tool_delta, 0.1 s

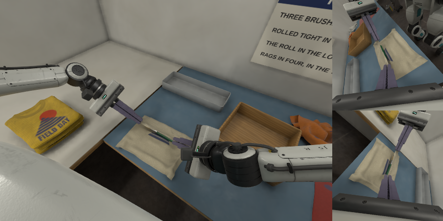R 38 457 265, -41 69 60, 29 -52 80, 2. L -109 457 364, 70 69 -16, -64 52 -56, 2. Base. Head 25 48. Camera 523, 0 74 67, 100 0 0

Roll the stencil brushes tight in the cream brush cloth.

R500497501500498479501 L499503500500499521501 E501500
